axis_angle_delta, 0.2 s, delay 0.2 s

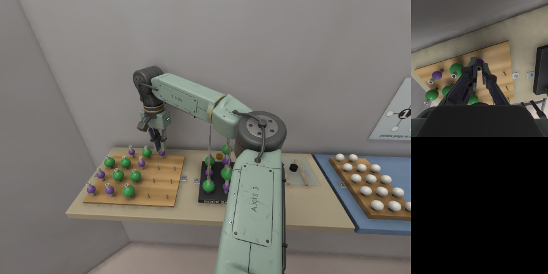R 775 223 69, 0 0 -100, -26 -97 0, 9. Camera 243 8 501, 81 8 -58, 9 -100 0

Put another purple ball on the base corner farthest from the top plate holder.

position: -0.2 -0.2 2.3; rotation: 0.59 -0.80 -0.08 0.1; gripper: 0.8
